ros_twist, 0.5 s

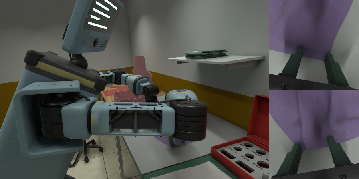R 513 -84 18, 0 1 -100, 100 -2 0, 50. L 486 139 17, 0 1 -100, -100 1 0, 42. Base. Camera 149 -725 466, 26 94 -24, 95 -29 -10

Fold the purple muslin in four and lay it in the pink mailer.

right_twist: {linear: {x: -0.004, y: -0.001, z: -0.012}, angular: {x: 0.00, y: 0.01, z: 0.00}}
right_gripper: {position: 0.057}
left_twist: {linear: {x: -0.001, y: 0.000, z: -0.008}, angular: {x: 0.00, y: 0.00, z: 0.00}}
left_gripper: {position: 0.042}
cmd_vel: {linear: {x: 0.000, y: 0.000}, angular: {z: 0.000}}
